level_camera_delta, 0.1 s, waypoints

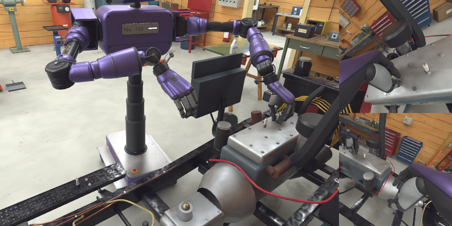R 122 657 1291, 24 95 19, 69 -3 -72, 66, tips 26 36 218, 37 128 220, 7 128 219, -22 129 212, -48 132 191. L 727 785 1442, -1 100 -2, -83 0 55, 8, tips 25 -64 217, 37 -97 220, 7 -100 218, -22 -93 213, -48 -97 191. Camera 1677, 2 47 88, 100 -5 0

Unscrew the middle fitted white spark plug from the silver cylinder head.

R500500499500500500501t500499500i500499500m500500500l500500500 L502500497503461500492t507467488i498518493m500507497r500499500l500500500
